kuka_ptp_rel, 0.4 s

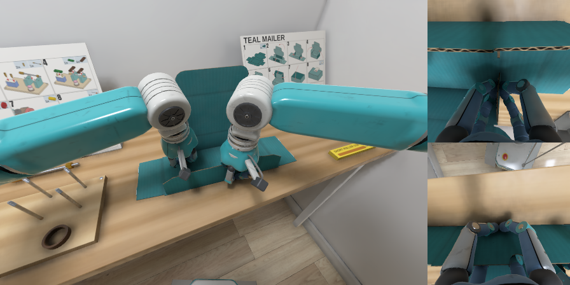R joints 45 18 -67 86 45 -83 9, 391 -48 836, 6 4 -100, 48 88 6, 2, tips 0 -10 120, 11 0 121, 0 6 125, -5 0 125. L joints 35 16 -54 89 22 -87 32, 441 86 844, 29 1 -96, -85 47 -25, 1, tips 0 8 120, 6 0 123, 0 -6 122, -9 0 122. Torso joints 570. Base. Head 1 43. Camera 155 1 1170, 73 1 -68, 1 -100 0

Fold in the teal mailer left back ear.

R: PTP_REL {A1 0.50, A2 0.95, A3 0.69, A4 2.54, A5 0.63, A6 -1.82, A7 0.81}
R: GRIP(10.5)
R: SET_thumb({thumb_x 0.0, thumb_y -7.5, thumb_z 1.8})
R: SET_index({index_x 10.8, index_y 0.0, index_z 2.9})
R: SET_middle({middle_x 0.0, middle_y 16.1, middle_z 5.3})
R: SET_ring({ring_x -16.0, ring_y 0.0, ring_z 5.2})
L: PTP_REL {A1 -0.08, A2 -0.02, A3 -0.08, A4 -0.02, A5 -0.12, A6 0.10, A7 0.06}
L: GRIP(0.0)
